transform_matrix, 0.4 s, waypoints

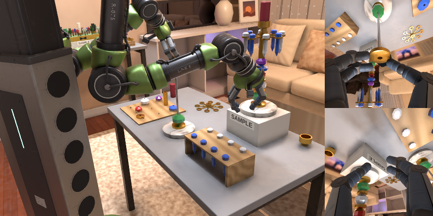R 338 -439 179, 31 14 -94, -42 91 0, 31, tips 0 -24 146, 12 24 147, -12 24 147. L 400 -153 315, 22 -35 -91, 90 44 5, 26, tips 0 23 130, 12 -24 131, -12 -17 128. Base. Camera -498 -659 538, 77 51 -39, 52 -85 -7
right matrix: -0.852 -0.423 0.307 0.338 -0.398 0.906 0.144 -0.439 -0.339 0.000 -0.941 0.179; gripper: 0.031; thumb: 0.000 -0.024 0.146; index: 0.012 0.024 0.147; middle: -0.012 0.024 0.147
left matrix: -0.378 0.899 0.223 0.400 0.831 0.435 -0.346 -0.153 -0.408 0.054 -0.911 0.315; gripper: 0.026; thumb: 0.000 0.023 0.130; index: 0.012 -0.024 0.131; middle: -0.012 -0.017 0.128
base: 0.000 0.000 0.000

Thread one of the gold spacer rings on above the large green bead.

right matrix: -0.852 -0.424 0.307 0.338 -0.398 0.906 0.144 -0.439 -0.339 0.000 -0.941 0.179; thumb: 0.000 -0.025 0.146; index: 0.012 0.024 0.146; middle: -0.012 0.024 0.146
left matrix: -0.378 0.899 0.222 0.400 0.831 0.435 -0.346 -0.153 -0.408 0.054 -0.912 0.305; gripper: 0.012; thumb: 0.000 0.016 0.127; index: 0.012 -0.014 0.127; middle: -0.012 -0.018 0.128
